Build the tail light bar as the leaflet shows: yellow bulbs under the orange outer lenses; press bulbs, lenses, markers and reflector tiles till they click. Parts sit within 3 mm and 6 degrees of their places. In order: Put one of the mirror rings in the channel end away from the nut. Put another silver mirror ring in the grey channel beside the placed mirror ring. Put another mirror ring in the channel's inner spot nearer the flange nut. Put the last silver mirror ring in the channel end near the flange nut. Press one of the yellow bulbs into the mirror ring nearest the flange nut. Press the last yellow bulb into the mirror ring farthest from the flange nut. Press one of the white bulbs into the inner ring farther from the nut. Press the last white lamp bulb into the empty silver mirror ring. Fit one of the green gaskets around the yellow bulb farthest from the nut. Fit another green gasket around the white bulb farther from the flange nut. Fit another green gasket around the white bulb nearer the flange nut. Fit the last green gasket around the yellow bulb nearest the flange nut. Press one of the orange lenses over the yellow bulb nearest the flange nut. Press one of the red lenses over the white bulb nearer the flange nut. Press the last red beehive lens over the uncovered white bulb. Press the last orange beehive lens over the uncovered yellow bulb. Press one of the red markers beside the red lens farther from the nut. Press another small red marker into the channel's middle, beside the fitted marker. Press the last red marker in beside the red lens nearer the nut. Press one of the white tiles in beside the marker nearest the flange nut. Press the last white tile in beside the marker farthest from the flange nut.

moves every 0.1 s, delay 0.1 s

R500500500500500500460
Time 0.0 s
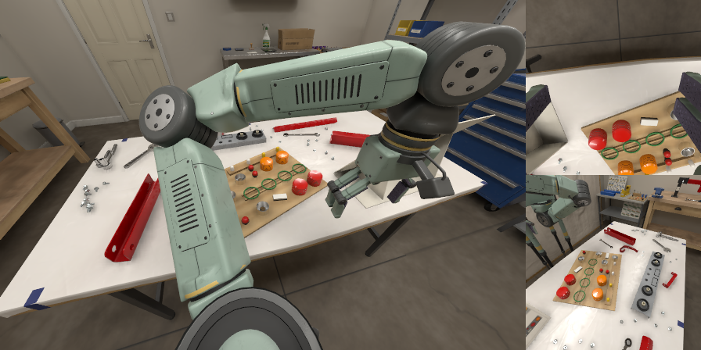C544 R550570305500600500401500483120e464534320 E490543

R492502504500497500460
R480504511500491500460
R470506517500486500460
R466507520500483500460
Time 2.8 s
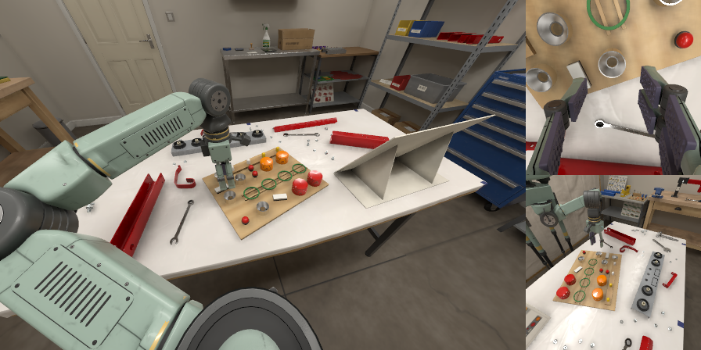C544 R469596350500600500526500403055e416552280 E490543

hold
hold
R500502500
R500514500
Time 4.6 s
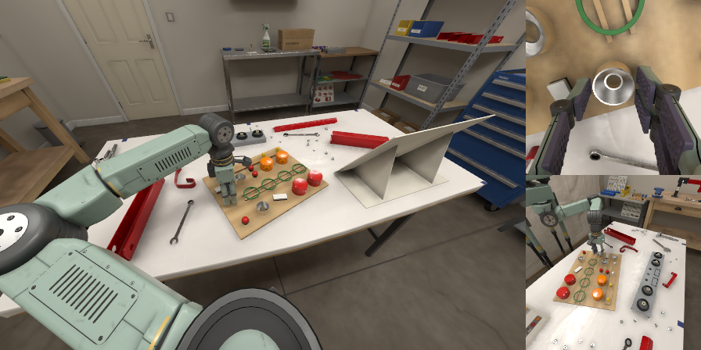C544 R469615351500600500527500404043e413561280 E490543

R500500500500500500490
R500500500500500500490
R500500500500500500490
R500494500
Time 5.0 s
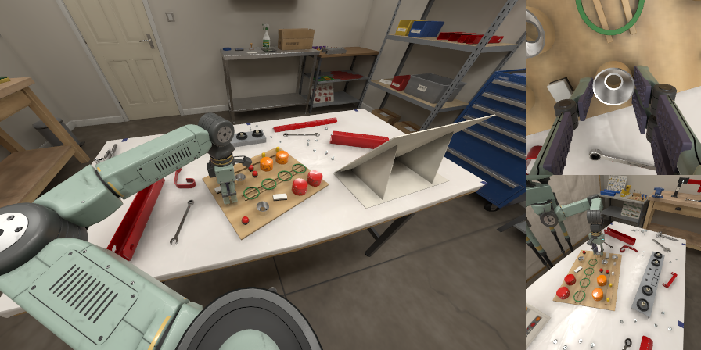C544 R469615351500600500527500404041e413561280 E490543

R500483500
R500472500
R500464500
R500463499
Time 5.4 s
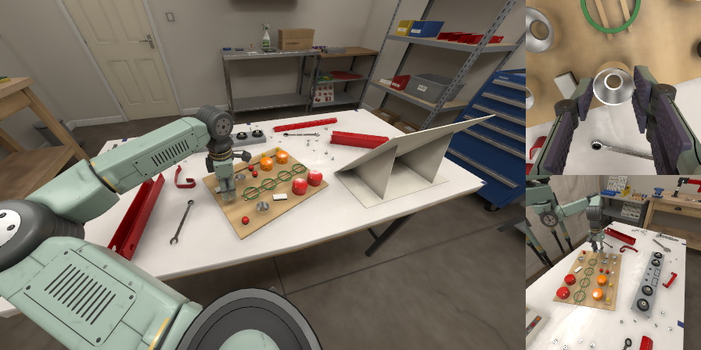C544 R469608351500600500527500404041e414557280 E490543

R501467500
R501478500
R500490500
hold
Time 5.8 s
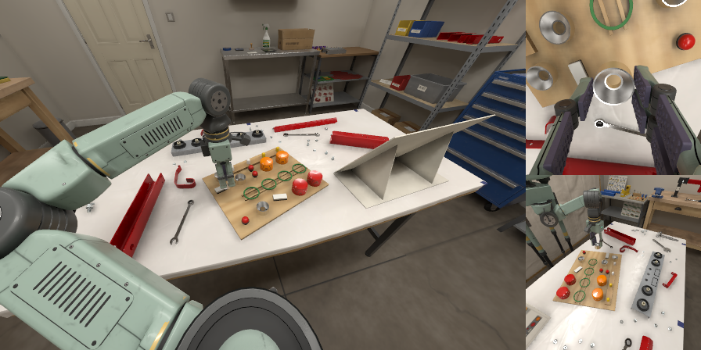C544 R469594351500600500527500404041e416551280 E490543

hold
hold
B505504501
B513510501
B521517502
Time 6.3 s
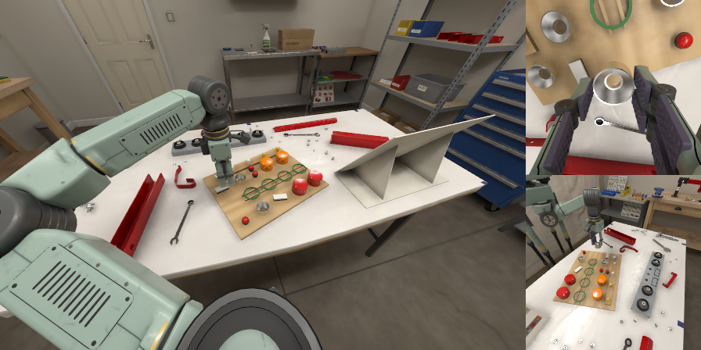C544 R469593351500600500527500404041e416551280 E490543

B529524504
B537530505
B542534505
B545536505
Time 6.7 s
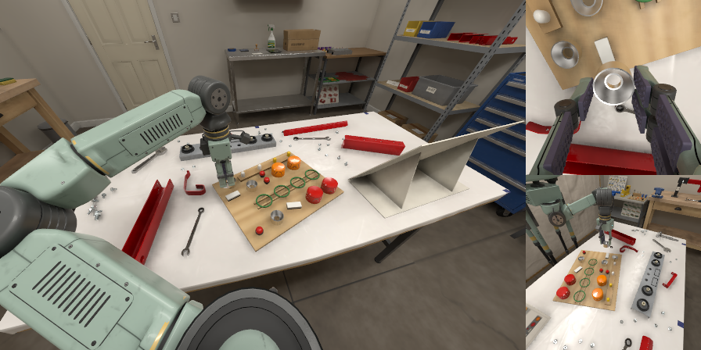C544 R469593351500600500527500404041e416551280 E490543

B548539505
B548539505
B547539506
B544536506
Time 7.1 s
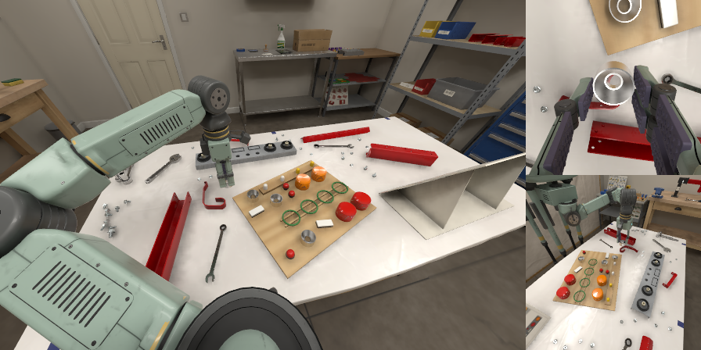C544 R469594351500600500527500404041e416551280 E490543

B541533505
B535528504
B528523503
B519516502
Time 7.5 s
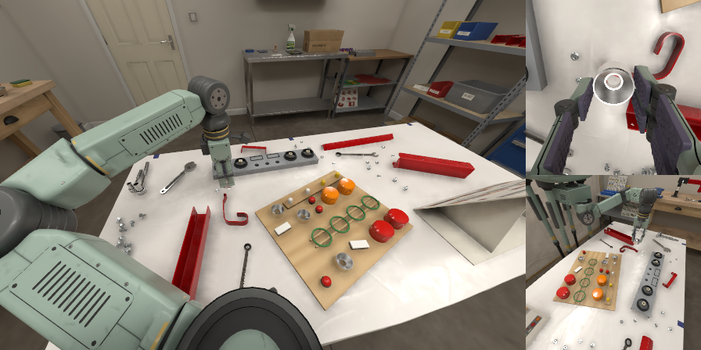C544 R469594350500600500527500404041e416551280 E490543

B512509501
hold
hold
hold
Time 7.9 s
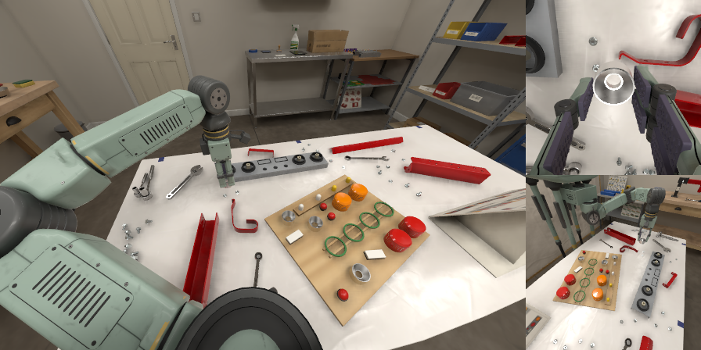C544 R469594350500600500527500404041e416551279 E490543

hold
hold
hold
E499500
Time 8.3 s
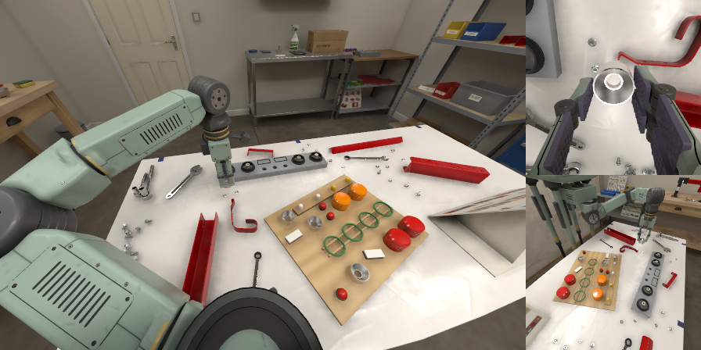C544 R469594351500600500527500404041e416551280 E490543

E486503
E461509
E436515
E427517
E442513
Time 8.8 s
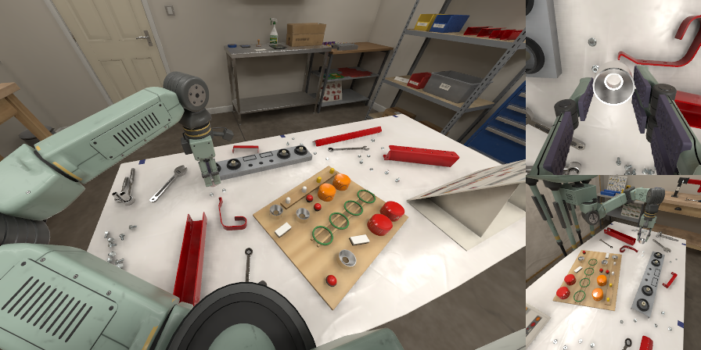C546 R454593346500600500539500408041e410550269 E483545

hold
hold
hold
hold
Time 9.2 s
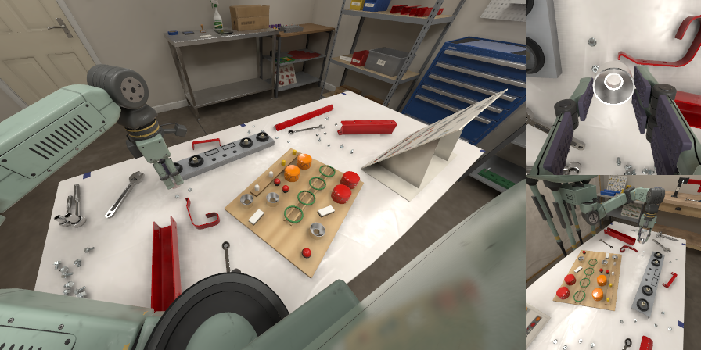C548 R432592335500600500557500418041e404549251 E471548

hold
hold
R499500502
R494501511
R488502521500501500500
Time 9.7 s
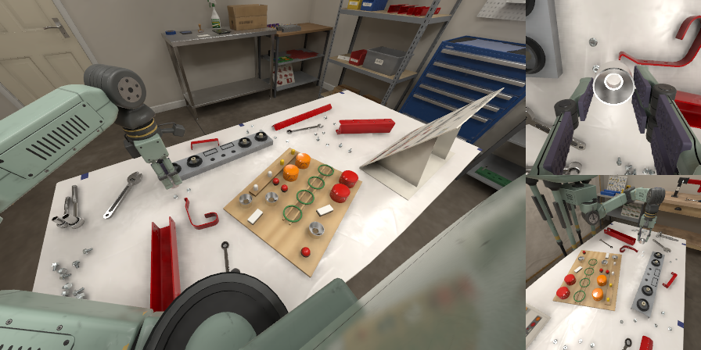C548 R431592336500600500557500418041e404549251 E471548

R482503531
R479503537500502500500
R478503538
R478504538501502501500
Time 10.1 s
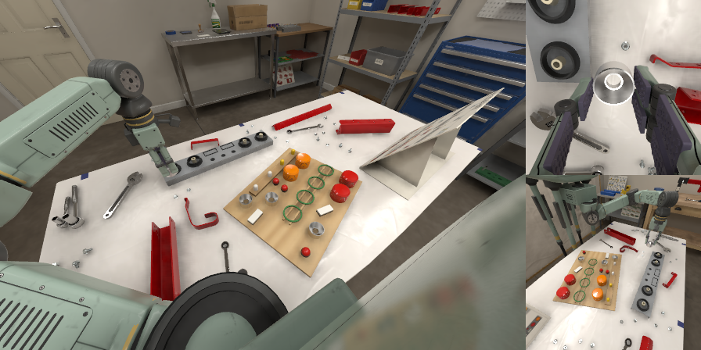C548 R423593350501600499555498417041e405550262 E471548

R480506534
R484508528501501501500
R488511519
R493512511
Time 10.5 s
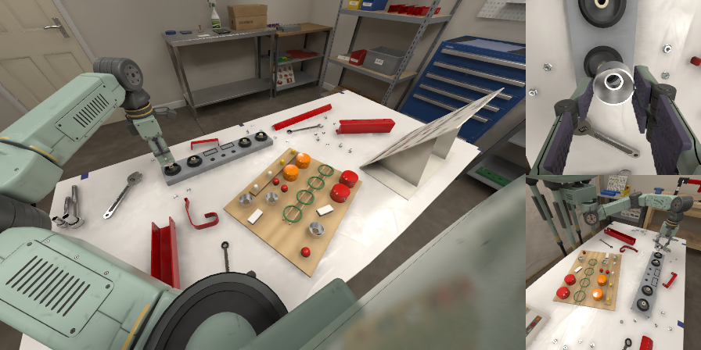C548 R415596364501600499554499416041e408552274 E471548

R497508504
hold
R500500500
R500500500500501500500
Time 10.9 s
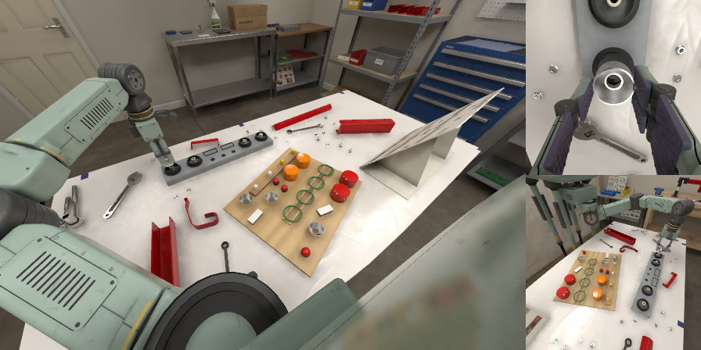C548 R414599365500600500554500416041e408554277 E471548

hold
hold
R500505500
R500511500
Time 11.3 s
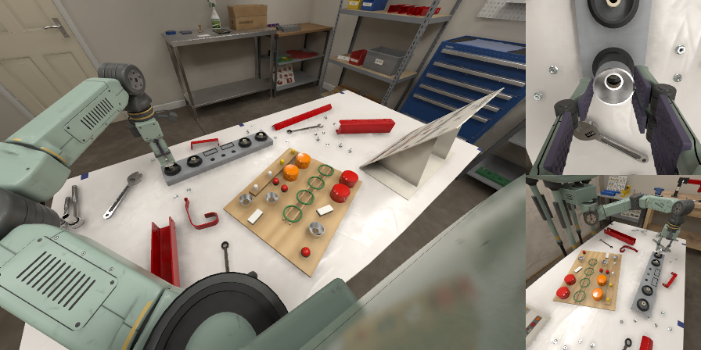C548 R414599365500600500553500415041e408554277 E471548

R499511500
R500507500
R500505500
R500505500
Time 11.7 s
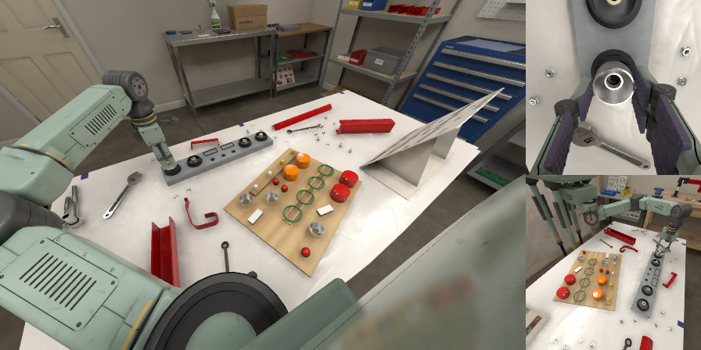C548 R414603365500600500553500415041e408556276 E471548

R500505500
R500504500
R500503500
R500501500
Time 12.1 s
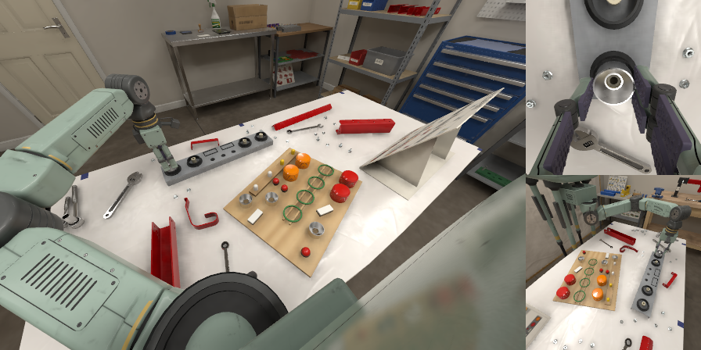C548 R414605365500600500553500415041e407557276 E471548

hold
hold
R500502500
R500505500
R500507500
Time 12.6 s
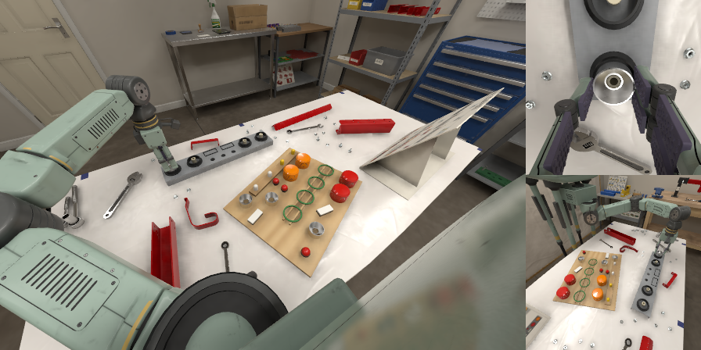C548 R414606365500600500553500415041e407557276 E471548

R500506500
R500504500
R500503500
R500502500
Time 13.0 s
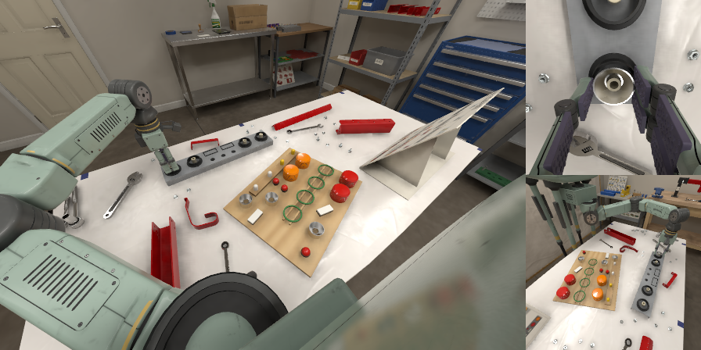C548 R414608365500600500553500415041e407558276 E471548

hold
hold
R500500500500500500514
hold
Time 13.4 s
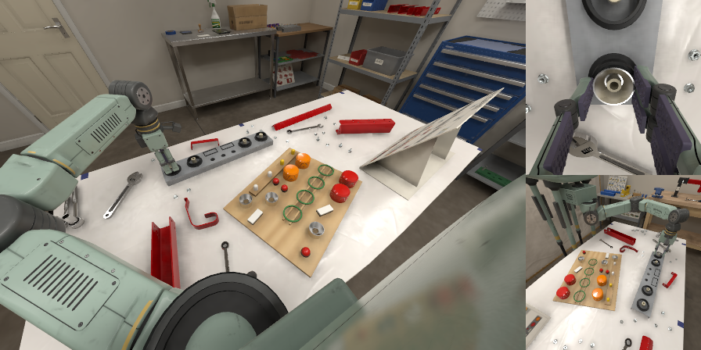C548 R413609365500600500553500415041e407559276 E471548

hold
hold
hold
hold
R501489499
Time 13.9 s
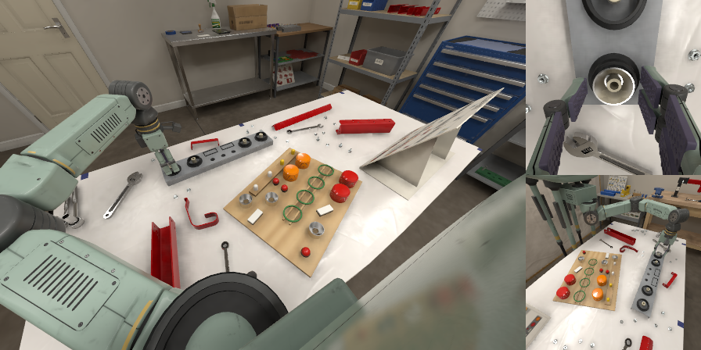C548 R413609365500600500553500415055e407559276 E471548

R504478498
R516476492
R530481486
R540489481
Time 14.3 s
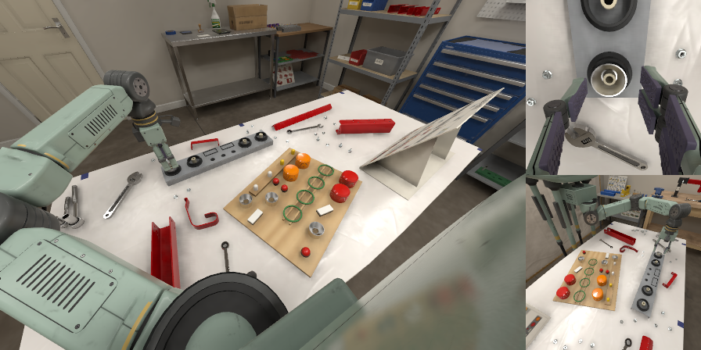C548 R417602364500600500553500415055e407555275 E471548

R545495478
R547499477
R548500478
R548500478
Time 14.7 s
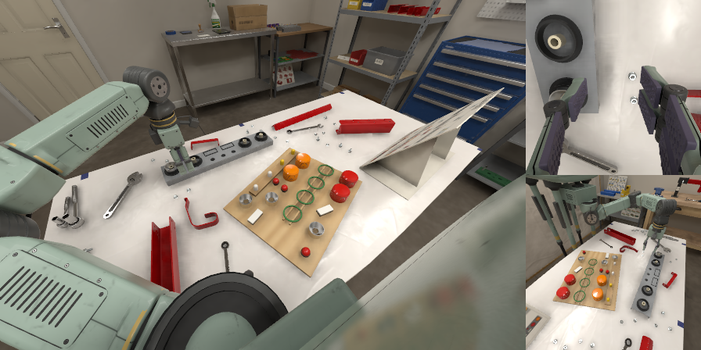C548 R435599355500600500553501415055e407552270 E471548

R548500477
R546500478
R547500478
R547500478
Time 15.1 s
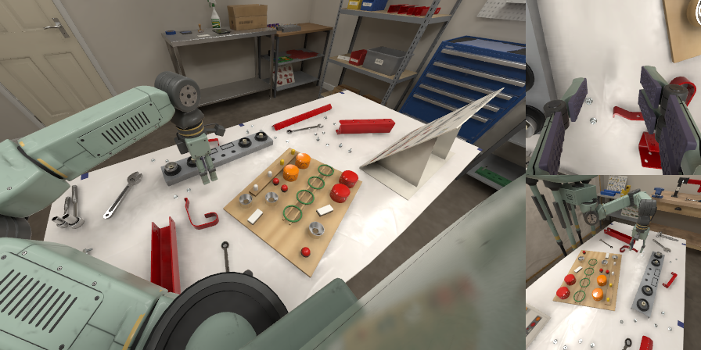C548 R456599345500600500553501415055e408549270 E471548

R546500478
R541500480
R535500483
R529500487
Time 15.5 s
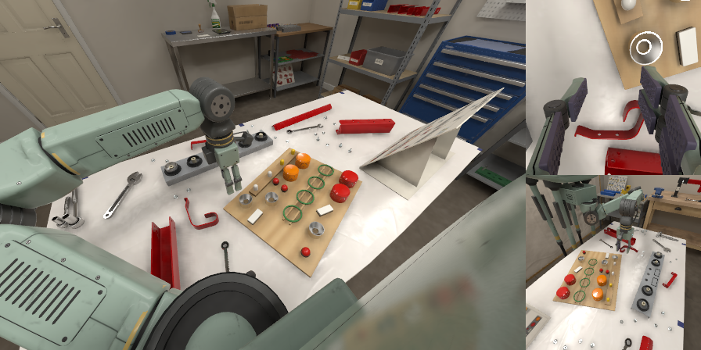C548 R475599336499600500553500415055e410545274 E471548

R520501491
R510501495
hold
R501500500
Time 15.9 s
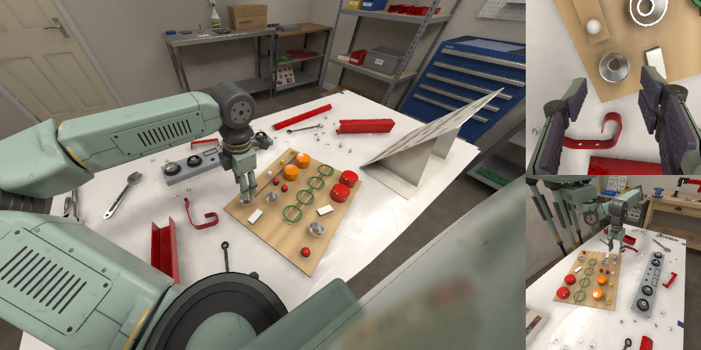C548 R484599332500600500553500415055e412542277 E471548

hold
R500502500
R500511500
R500521500
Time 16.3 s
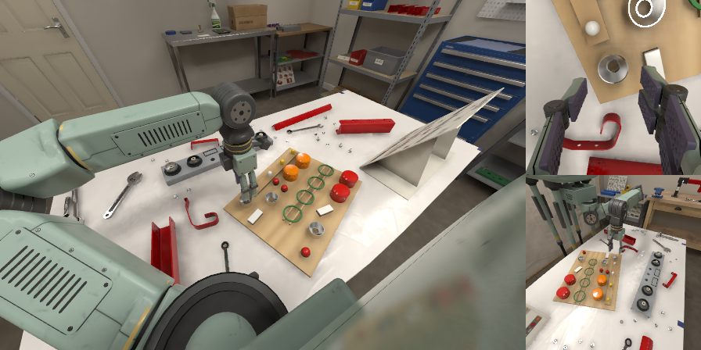C548 R485599331500600500553500415055e412542277 E471548

R500526500
R501525500
R501520500
R500514500
